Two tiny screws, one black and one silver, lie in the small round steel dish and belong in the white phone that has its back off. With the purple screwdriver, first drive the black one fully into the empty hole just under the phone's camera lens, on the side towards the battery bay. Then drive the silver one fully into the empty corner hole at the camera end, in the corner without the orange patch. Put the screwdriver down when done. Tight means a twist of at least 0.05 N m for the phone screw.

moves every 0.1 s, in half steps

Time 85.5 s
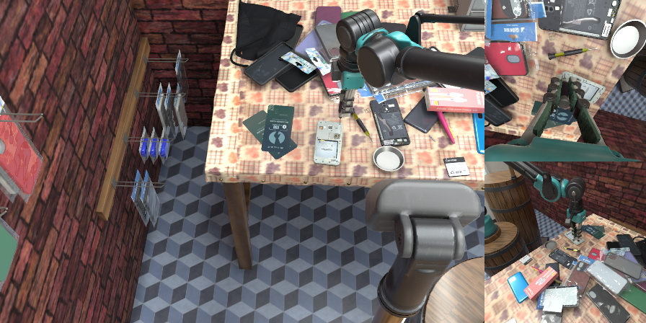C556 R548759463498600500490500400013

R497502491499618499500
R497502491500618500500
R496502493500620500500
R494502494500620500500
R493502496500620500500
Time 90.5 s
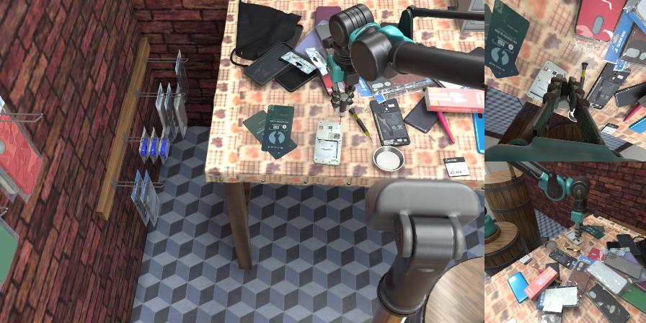C556 R546758465500600498597500524013

R503504497500546500500
R507504496501594501500
R510502496500614500500
R507502496500620500500
R506502494499620499500
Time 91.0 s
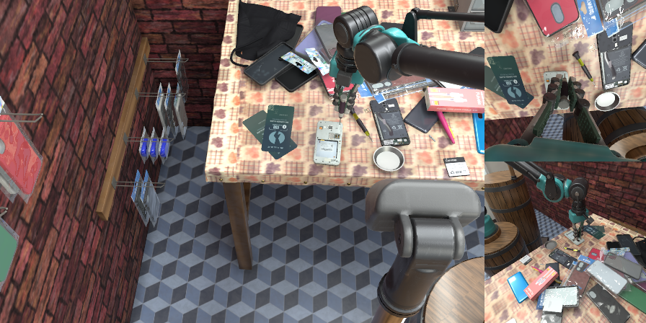C556 R547759465499600499585501448013

R506502492500620500500
R506502492500620500500
R505502490500618500500
R502502490500618500500
R499502490500620500500
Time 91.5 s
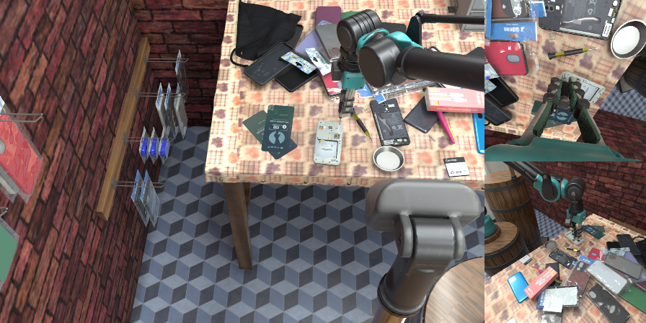C556 R548759463498600500502500400013

R499502490499620499500
R497502491497620500500
R496502493499620501500
R494502494500620500500
R493502496499620499500
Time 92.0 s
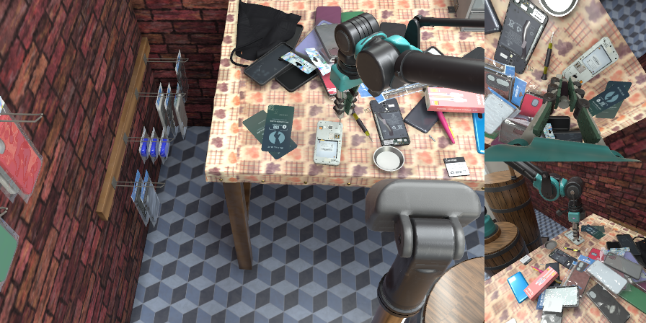C556 R547759461499600502406500466013

R492502497499618499500
R493502498500618500500
R494502500499620501500
R494502503499620501500
R496502504499620501500
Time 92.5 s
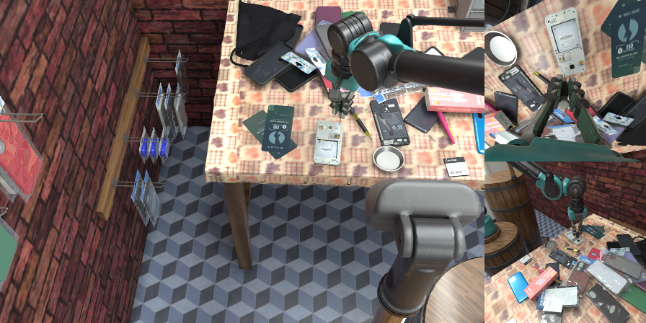C556 R545759462501600501428500569013

R496502504500620500500
R498502504500620500500
R500502506501620501500
R503502506500620503500
R503502506499618501500
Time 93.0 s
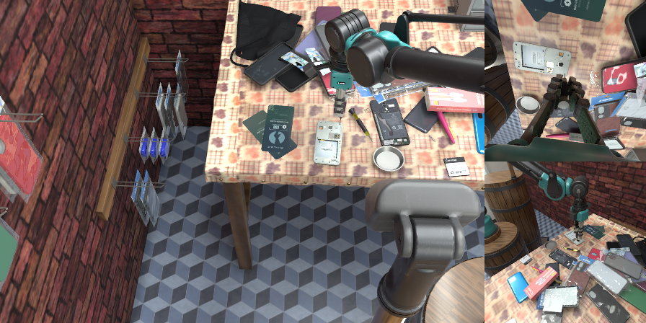C556 R545759463502600500531500595013

R504502504500610500500
R503502503500570500500
R503502500501526501500
hold
hold
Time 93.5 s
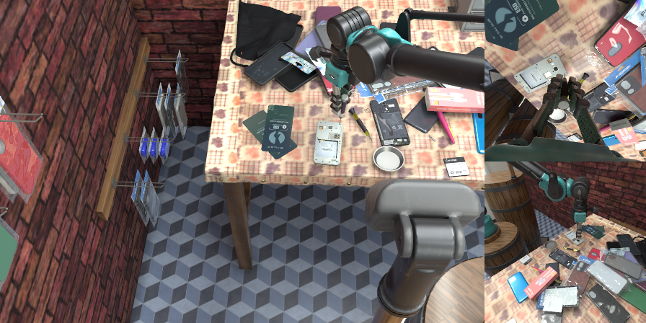C556 R545759464501600499575500566013

R499496499
R499490499500492500500
R499490496499452499500
R497494491500408500500
R497496491500386500500
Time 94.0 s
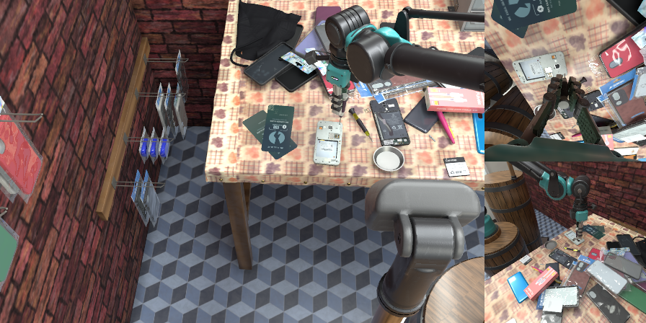C556 R545758464502600499547500588013

R499496490501382499500
R502496490500382500500
R502496490500384500500
R503498492500384500500
R506498492500382500500
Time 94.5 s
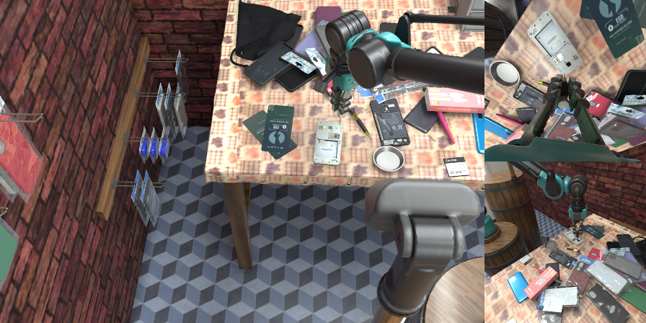C556 R545758462502600501441500581013

R507496493500382500500
R509496495500382500500
R509496497500382500500
R507498499500382500500
R508498500500382500500
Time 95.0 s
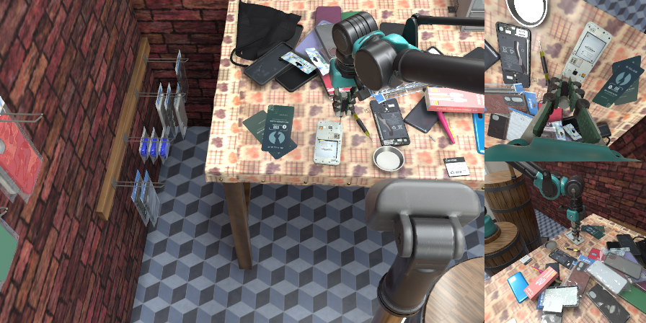C556 R547758461499600502402500481013

R508496500500382500500
R506496503500384500500
R504498504503384500500
R503498506503382500500
R503496506500382500500
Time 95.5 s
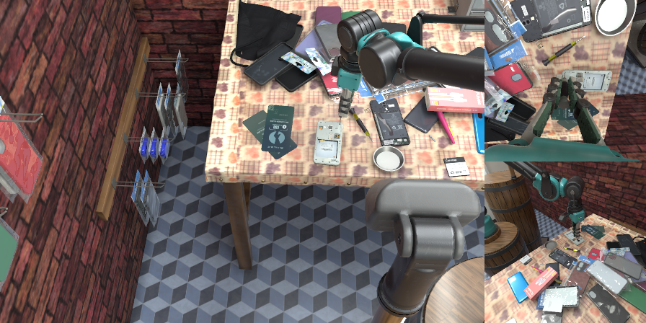C556 R548758462498600501463500407013

R501496507500382500500
R500498506500382500500
R497496506500382500500
R496496504500382500500
R494498503500382500500
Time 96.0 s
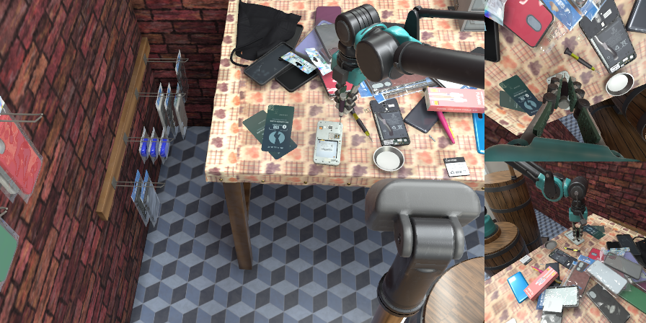C556 R548758464498600498576500435013

R493498501501382501500
R492496500501382501500
R493498498500392500500
R496502498501432499500
R500504497500484500500
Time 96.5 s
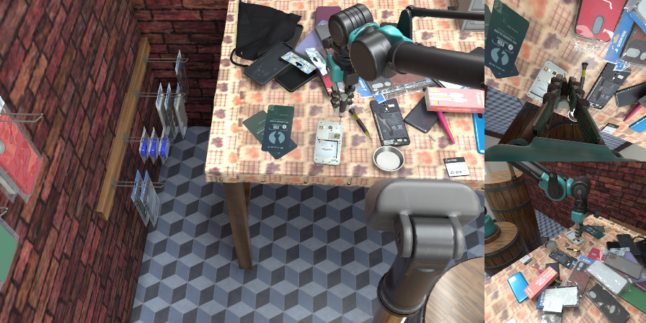C556 R546758465501600497598500522013

R503504497500546500500
R507504499500594500500
R509502497501614501500
R509502495501618501500
R507502493500620500500
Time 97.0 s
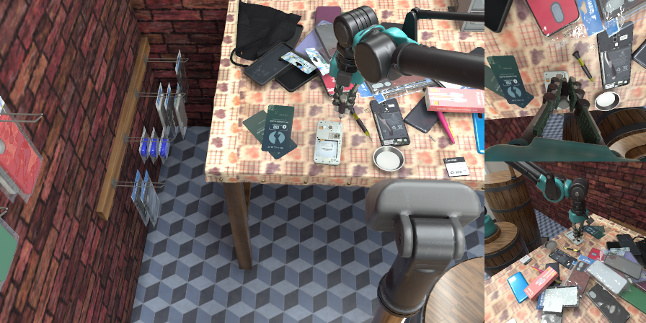C556 R547759464498600498586501448013

R507502493499620499500
R506502492499620499500
R505502490500620500500
R502502490499620499500
R499502490499618499500
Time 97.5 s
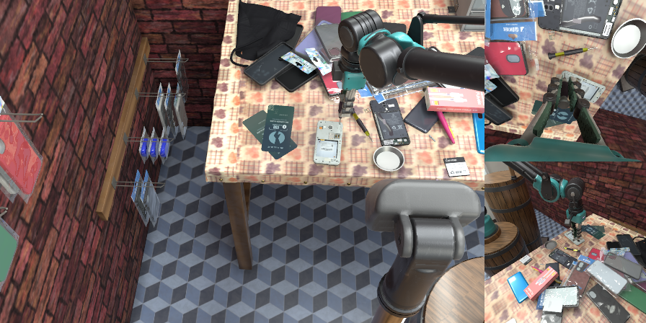C556 R548759463497600501490500400013

R499502490499618499500
R497502491499620499500
R496500493497620500500
R496500493499620499500
R493500493499620499500
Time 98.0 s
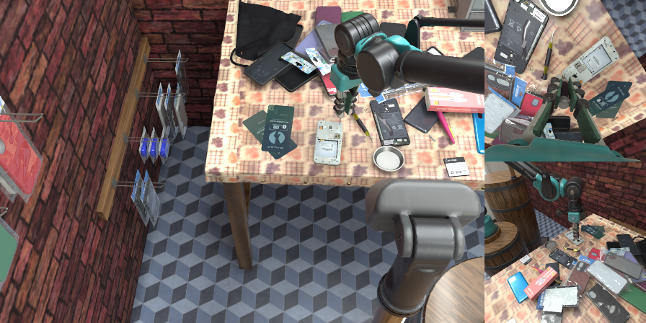C556 R547759461499600503406500466013

R493500496500618500500
R493500498499618501500
R493500501499620501500
R493500504499620501500
R493500504500620500500
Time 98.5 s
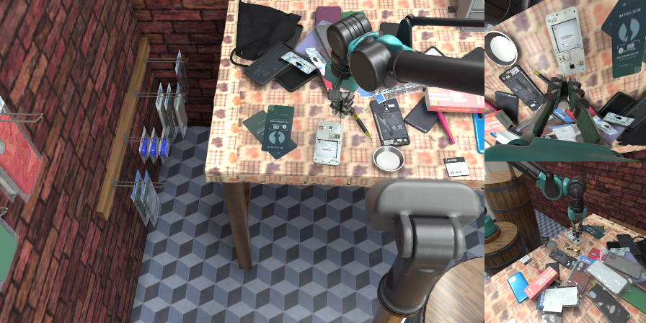C556 R545759462502600501428500569013

R496500504501620501500
R497500506501618501500
R498500507500618503500
R500500506501620501500
R503500506501620501500
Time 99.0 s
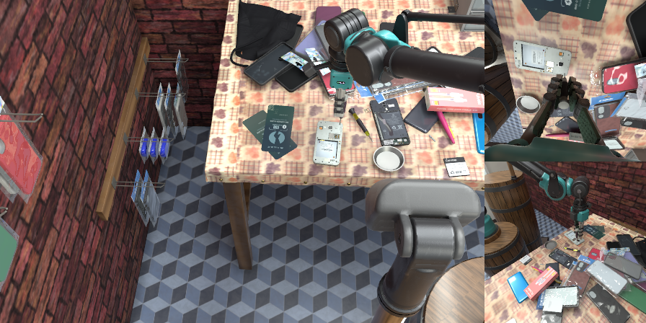C556 R545759463503600499531500595013

R503500506501612501500
R503500503501570501500
hold
hold
R501500499500502500500
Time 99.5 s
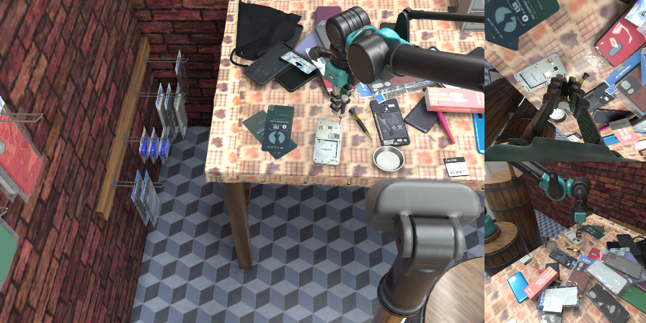C556 R545759464502600498575500566013

hold
hold
R501494499
R500490497500492500500
R499490496500450500500
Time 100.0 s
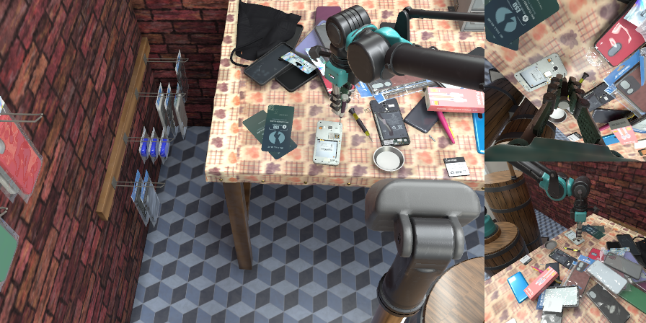C556 R545758464502600498574500568013

R496494493500406500500
R497496491500388500500
R499496490500384500500
R502498490500384500500
R502498490500384500500
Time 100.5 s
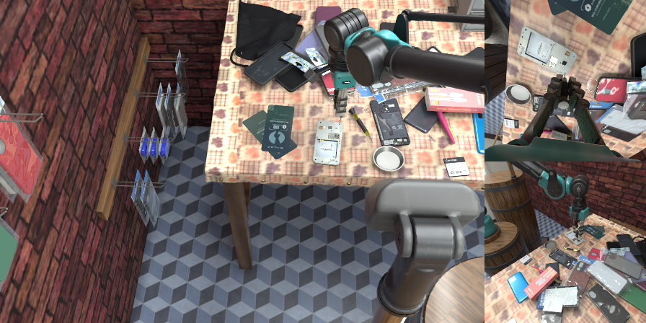C556 R545758462503600500482500598013

R503496492500382500500
R504496493500382500500
R507496493500384500500
R507498493500392500500
R504502496500432500500
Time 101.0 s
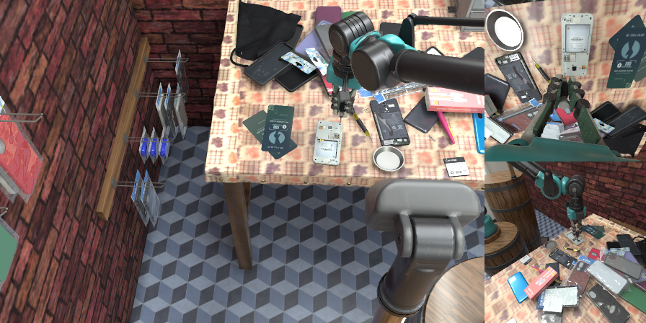C556 R546758461501600502404500529013

R501504499500484500500
R497506500500546500500
R494506503500594500500
R493506504500614500500
R494506506501620501500
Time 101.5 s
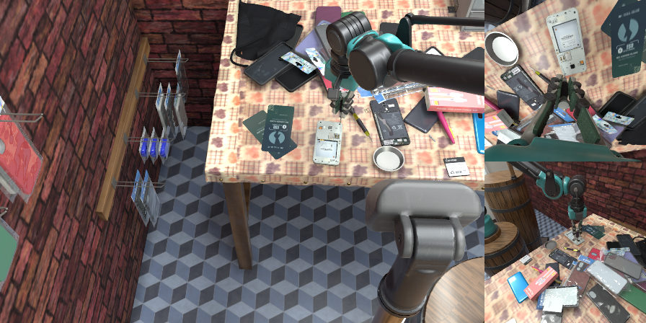C556 R545758461502600502421501561013

R496506507501620501500
R497506506501620501500
R500502506501620501500
R503500506500618500500
R503500506500618500500
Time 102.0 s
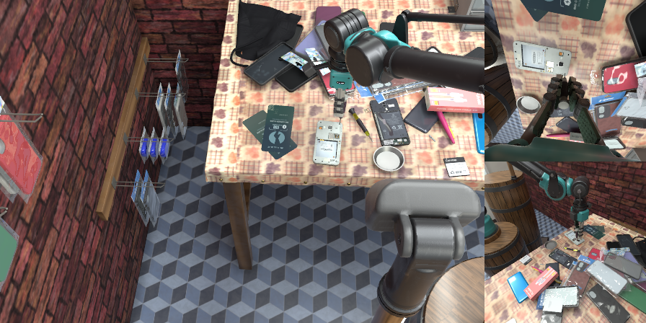C556 R545759463503600499532500595013

R504500504501610499500
R504500502501568499500
R503500500500524500500
hold
hold
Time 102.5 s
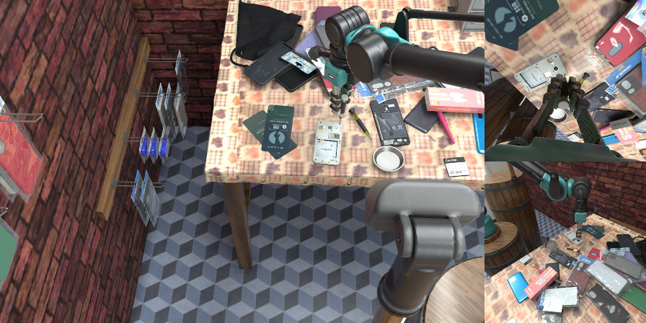C556 R545759464502600497575500566013

R501494499
R501490499501494499500
R499490496500462500500
R496494493500426500500
R497496491500412500500
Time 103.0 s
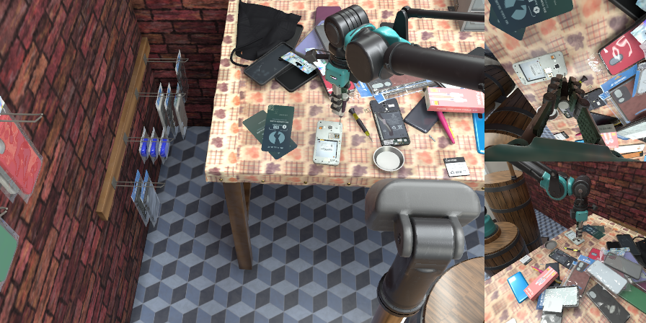C556 R545758464503600498553500585013

R499496493500410500500
R499496493500408500500
R500498492500408500500
R500498492500410500500
R502498493500416500500
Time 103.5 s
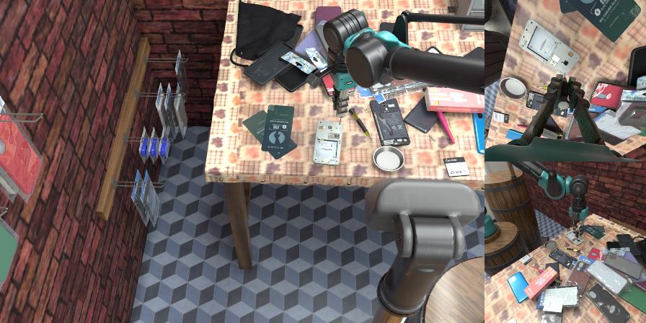C556 R545758462503600501478500598013

R502500496500446500500
R502504496
R500508497
R500510497500506500500
R499510501499538501500
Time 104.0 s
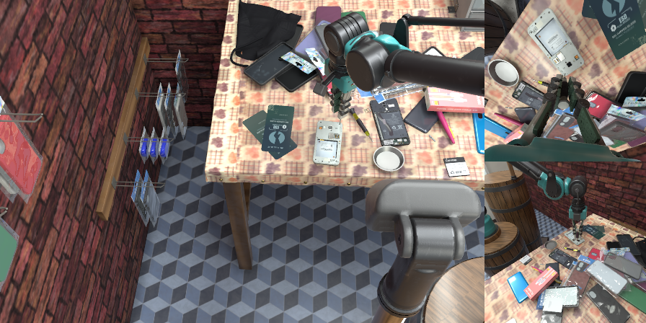C556 R545759462503600502450500586013

R498510504499574501500
R498510504499590501500
R498510504501594501500
R501510504501594501500
R501510504501594501500
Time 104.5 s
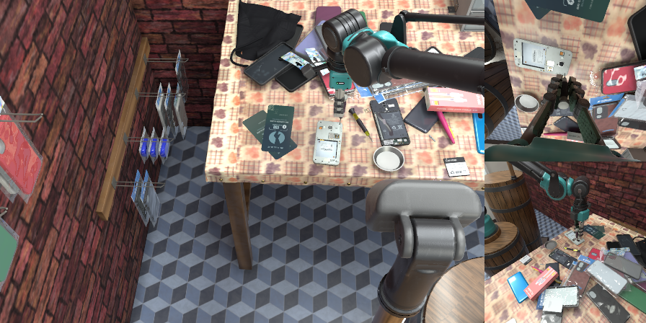C556 R544759463504600499526500597013

R504510504501594501500
R504510504501588501500
R504510502501554501500
R503510500501520501500
hold
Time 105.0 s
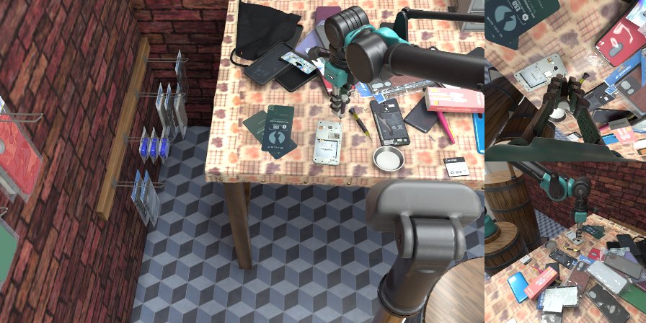C556 R545759464502600497574500567013

hold
R500500500
R499490499500496500500
R499488496500462500500
R499492493501426501500
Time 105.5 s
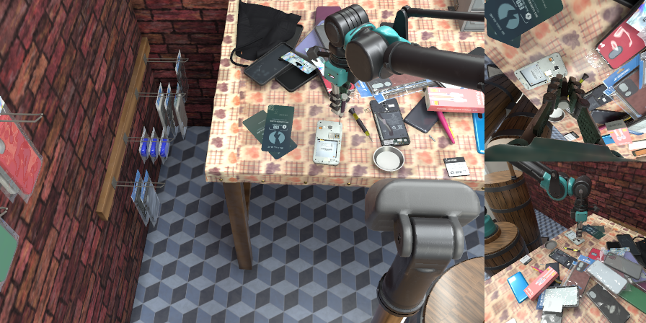C556 R545758464502600497566500575013

R499496493501412501500
R499496493501410499500
R500496492501410499500
R500498492500410500500
R500498492500408500500
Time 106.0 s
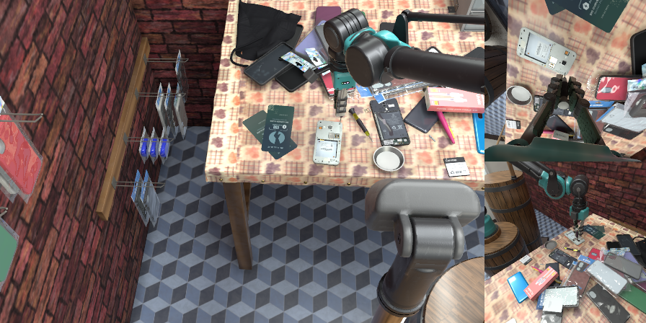C556 R545758463503600501487500599013

R502498493500414500500
R503500494500448500500
R500504497500482500500
R500508497
R500510497500506500500
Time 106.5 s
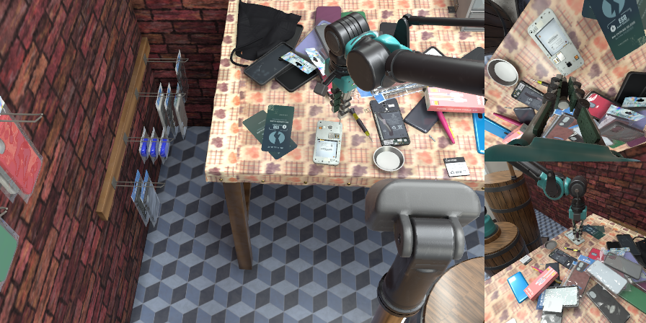C556 R545759462503600502448500585013

R500510500500540500500
R498510504497574500500
R498510504499590501500
R501510504500594500500
R501510504501594501500
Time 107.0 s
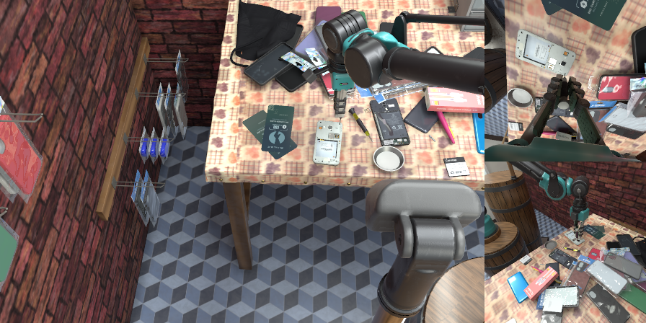C556 R544759463504600500508500600013

R503510506501594501500
R504510504501594501500
R504510504501586501500
R504510502501554501500
R503510500500522500500
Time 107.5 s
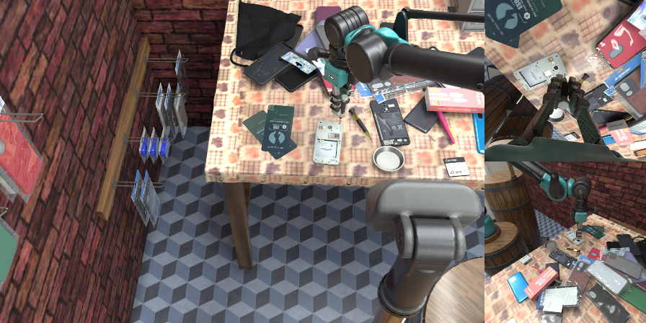C556 R545759464502600497574500568013

hold
hold
R500498497
R502486496503496500500
R500472494501480501500
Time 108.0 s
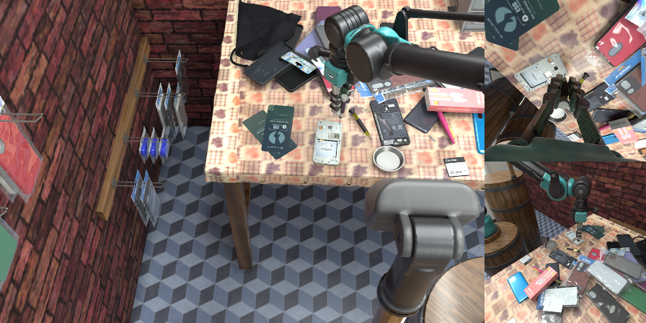C556 R545759464502600497575500566013

R499462493500462500500
R493458496500440500500
R486456494500422500500
R472468491500406500500
R461486490500396500500
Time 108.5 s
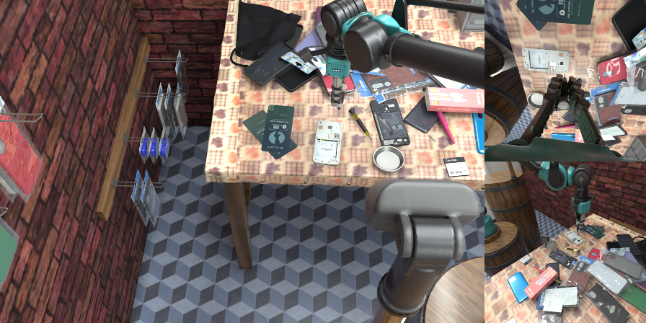C556 R541749463503600499521500598013

R461494490500392500500
R466494491501390501500
R472494491501390501500
R476494492500390500500
R479494492500392500500
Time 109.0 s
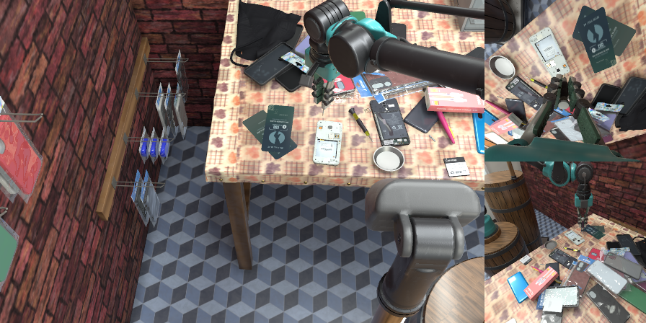C556 R533748461502600503426500567013

R478494494500392500500
R479494495500390500500
R479494498500390500500
R480494499500390500500
R479494501500390500500
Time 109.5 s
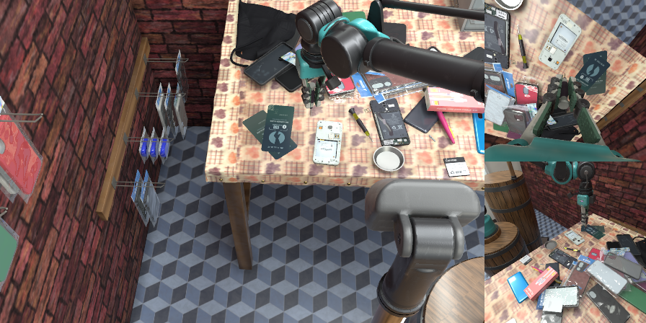C556 R526747460499600503405500470013

R477494502501390501500
R477494502501390501500
R476494504500392500500
R474494505500392500500
R473494506500390500500
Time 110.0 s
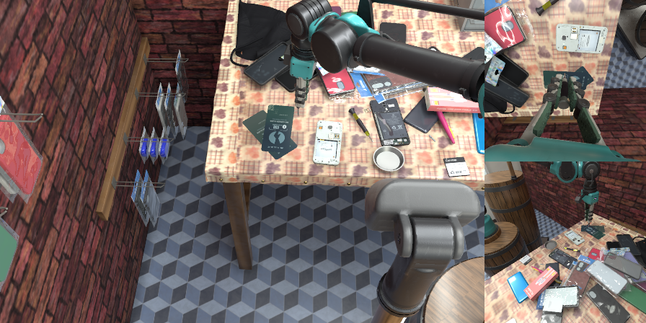C556 R520746462497600500478500403013

R472494505503390500500
R462494500506392497500
R452492496510400490500
R441492487520424484500
R433492478530450482500
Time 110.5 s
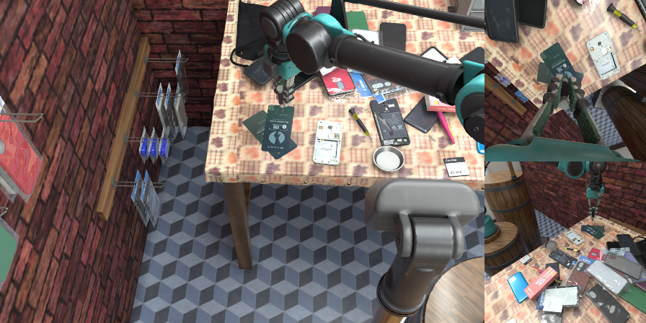C556 R508745462503600507565503424013

R434494474534470481500
R436496473537480481500
R437500471539484483500
R440502471539486483500
R441504473537486481500
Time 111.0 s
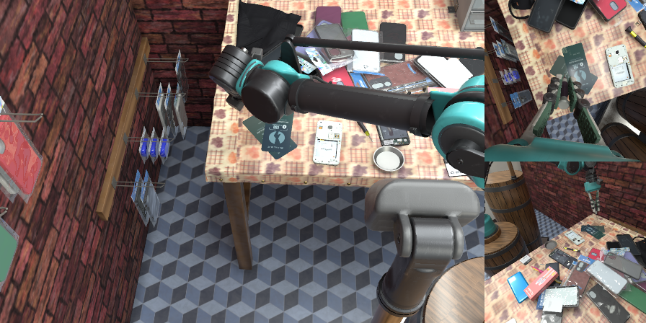C556 R490745455515589542581513443013

R444510473539484480500
R455514473542484480500
R464518474542484480500
R474522475542484480500
R484528477543484479500
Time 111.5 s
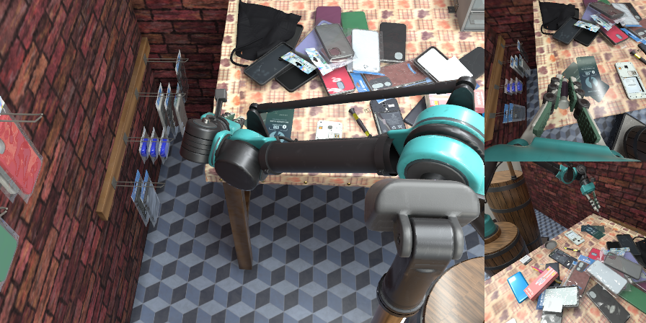C556 R479749449521566572590515460013

R494532479543484479500
R501534480540484478500
R505534485540484478500
R505534487539484480500
R506532489536486483500
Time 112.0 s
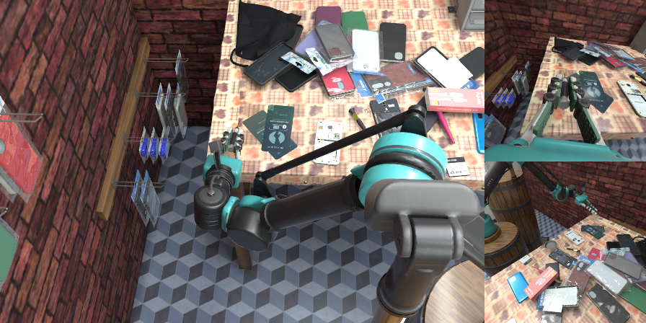C556 R478760444515524596598507482013

R507530493530490485500
R506528494520492489500
R503526497513496493500
R501528499506498497500
R501532499
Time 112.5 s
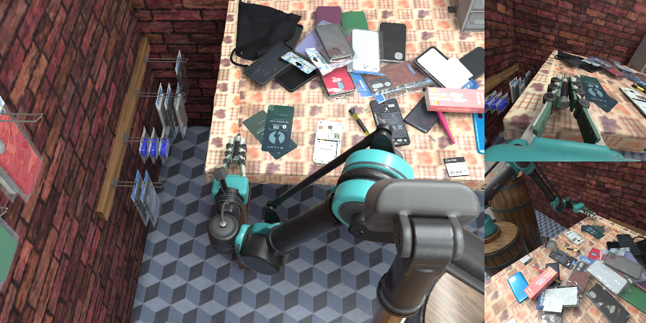C556 R479769443510505599599500490013

R501526499500500500500
R500516500
R501508499
R501506499
hold
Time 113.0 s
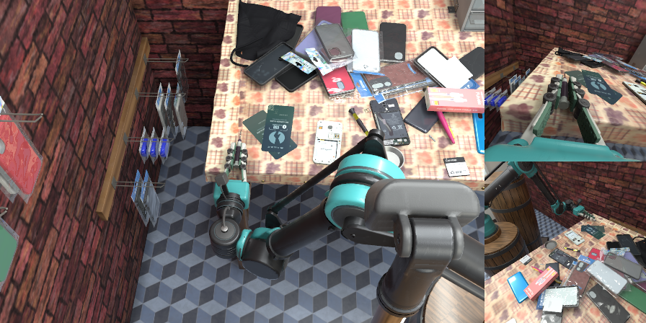C556 R479774443510505599599500490013

hold
hold
R501498499500500500519
hold
hold
hold
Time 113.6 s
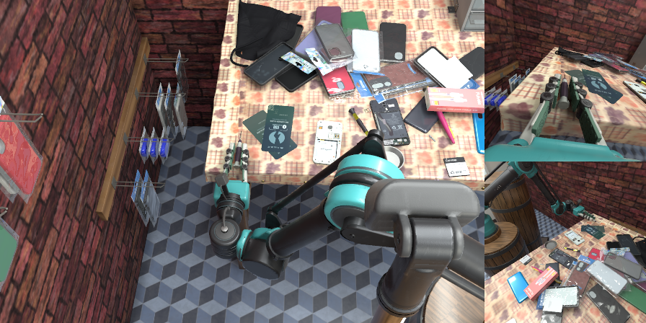C556 R479774443510505599599500490025

hold
hold
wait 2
R500488497
R500470497
R500450494
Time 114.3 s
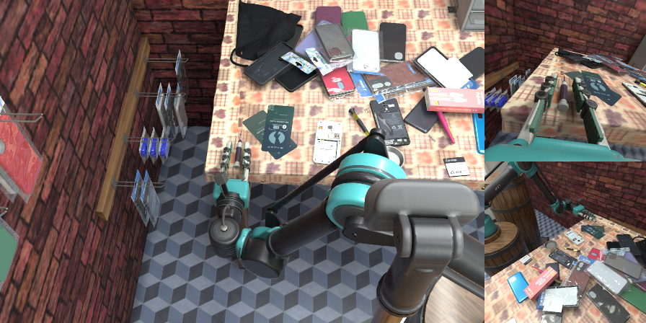C556 R479772442510505599599500490032

R500434489
R499428482
R499428476
R499438476
R499454482
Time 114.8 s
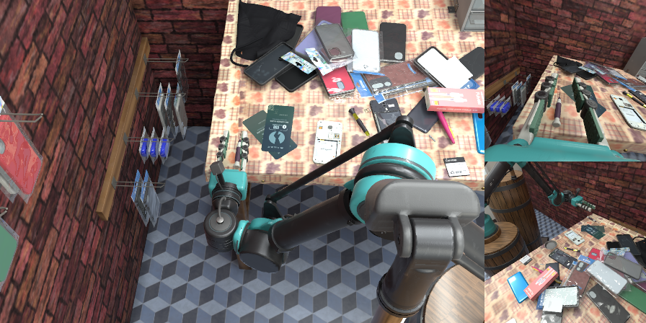C556 R478754438510506599599500490032

R499472487
R499486493
R500494497
hold
hold
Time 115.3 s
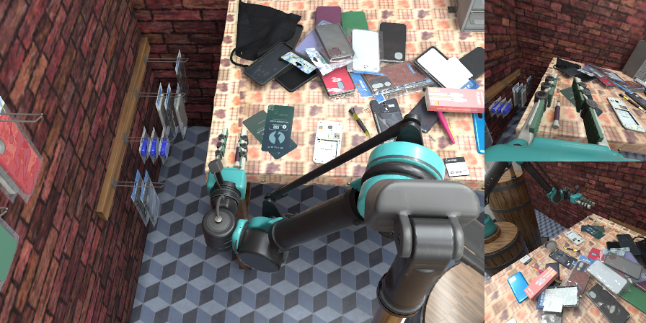C556 R478751436510506599599500490032

hold
hold
hold
hold
hold
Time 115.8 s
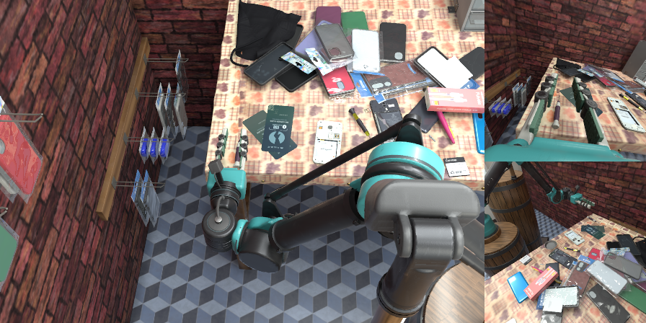C556 R478751436510505599599500490032

done
